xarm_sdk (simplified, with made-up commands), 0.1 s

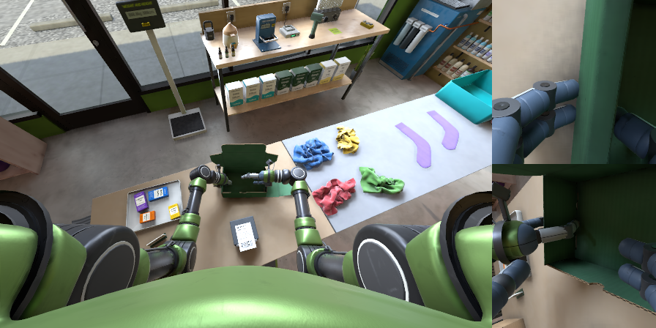R 461 -21 945, 19 73 -66, 12 -68 -72, 73, tips 0 -46 145, 12 45 147, -12 45 146. L 484 138 820, 19 -1 -98, 1 -100 1, 6, tips 0 19 144, 12 -4 145, -12 -4 145. Base. Head 0 60. Camera 99 0 1735, 50 0 -87, 0 -100 0
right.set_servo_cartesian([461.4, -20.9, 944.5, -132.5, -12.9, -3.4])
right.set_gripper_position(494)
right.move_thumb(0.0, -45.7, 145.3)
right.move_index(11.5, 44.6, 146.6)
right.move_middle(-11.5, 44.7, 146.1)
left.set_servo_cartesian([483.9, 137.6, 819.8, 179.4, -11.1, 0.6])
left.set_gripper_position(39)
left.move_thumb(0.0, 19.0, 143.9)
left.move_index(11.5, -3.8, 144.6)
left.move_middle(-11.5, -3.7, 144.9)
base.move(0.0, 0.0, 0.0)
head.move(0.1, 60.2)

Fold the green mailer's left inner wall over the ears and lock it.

right.set_servo_cartesian([421.7, 25.5, 948.1, -142.7, -21.5, 4.9])
right.set_gripper_position(492)
right.move_index(11.5, 45.0, 146.4)
right.move_middle(-11.5, 44.8, 146.1)
left.set_servo_cartesian([483.0, 137.6, 817.1, 179.4, -11.0, 0.6])
left.set_gripper_position(0)
left.move_thumb(0.0, 15.8, 143.0)
left.move_index(11.5, -0.7, 143.4)
left.move_middle(-11.5, -0.3, 144.0)
